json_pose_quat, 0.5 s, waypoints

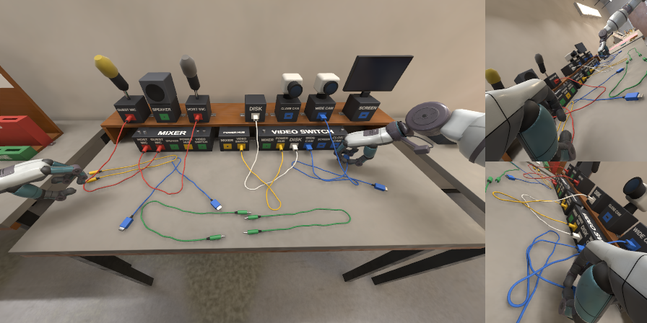R 700 -409 25, 4 0 -100, 51 86 3, 0, tips 24 46 134, 28 66 136, 9 54 87. L 550 511 67, 32 -39 -86, -54 68 -50, 9, tips 24 -37 133, 26 -79 136, 8 -54 93. Base. Head 0 45. Camera 247 0 481, 71 0 -71, 0 -100 0
{"right": {"position": [0.700, -0.409, 0.025], "rotation": [0.019, 0.265, 0.964, 0.008], "gripper": 0.000, "thumb": [0.024, 0.046, 0.134], "index": [0.028, 0.066, 0.136], "middle": [0.009, 0.054, 0.087]}, "left": {"position": [0.550, 0.511, 0.067], "rotation": [0.088, -0.318, 0.912, -0.245], "gripper": 0.009, "thumb": [0.024, -0.037, 0.133], "index": [0.026, -0.079, 0.136], "middle": [0.008, -0.054, 0.093]}, "base": [0.000, 0.000, 0.000], "head": [0.000, 0.785]}

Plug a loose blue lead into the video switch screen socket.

{"right": {"position": [0.714, -0.373, 0.035], "rotation": [0.027, 0.161, 0.986, 0.020], "thumb": [0.025, 0.050, 0.132], "index": [0.029, 0.062, 0.134]}, "left": {"position": [0.550, 0.510, 0.067], "thumb": [0.024, -0.037, 0.134], "middle": [0.008, -0.054, 0.092]}}
